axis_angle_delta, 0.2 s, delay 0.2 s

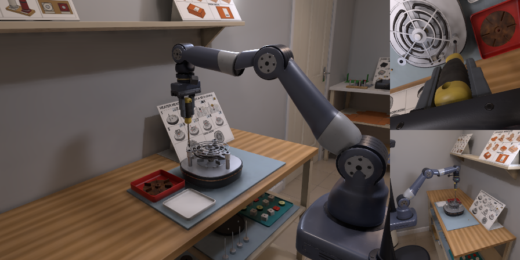R 651 83 297, 1 0 -100, 9 100 0, 33. Base. Camera -108 803 571, 67 -67 -31, -72 -69 -5

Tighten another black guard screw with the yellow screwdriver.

position: 0.0 0.0 -1.1; gripper: 0.0
base: 0.0 0.0 0.0
